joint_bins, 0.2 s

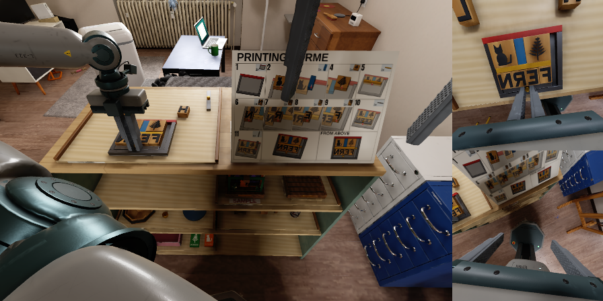R joints 127 11 -75 106 -49 98 -77, 359 42 333, 0 0 -100, 0 -100 0, 128. L joints 28 107 -34 129 -74 80 -120, 318 507 38, -12 -8 -99, 54 -84 0, 12. Torso joints 626. Base. Camera 119 47 471, 56 38 -73, 56 -83 0

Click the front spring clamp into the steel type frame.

128 128 128 128 128 128 128 255 128 128 125 128 126 126 128 15 128 128 128 128
